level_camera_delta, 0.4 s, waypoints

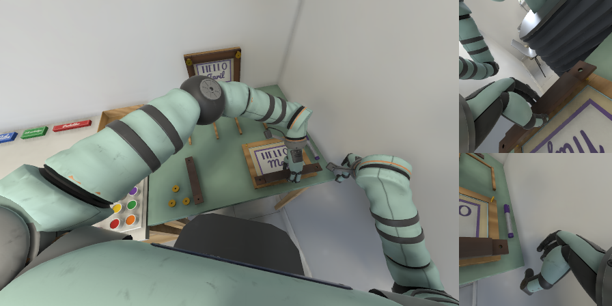R 358 479 208, 0 100 0, 59 0 80, 25, tips 13 13 90, 13 66 91, 5 37 62. L 195 511 215, 1 100 0, -21 1 98, 27, tips 13 -20 104, 17 -59 105, 3 -59 105. Base. Head 10 53. Camera 572, -2 86 51, 100 2 0

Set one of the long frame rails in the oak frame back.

R500500500500500500501t500499500i500499499m500500500 L498503501500500501485t501488497i499509498m500505498 B500500500
